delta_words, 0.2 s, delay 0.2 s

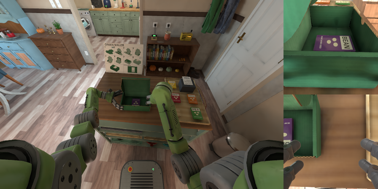R 99 547 391, 2 90 44, 100 0 -6, 92, tips 18 -54 147, 18 54 146, -18 54 146, -18 -54 146. L -143 636 471, 95 30 -5, -6 0 -100, 126, tips 19 81 138, 18 -86 137, -18 -81 140, -18 79 141. Base. Head 0 50. Camera 1578, 0 77 64, 100 0 0

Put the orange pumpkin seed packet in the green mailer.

R right 54 away 20 tipaway 1 close 1t500500500i500500500m500500500r500500500 L down 3 tipleft 1t501481506i500527510m500572504r500429503 B500500500 E500500
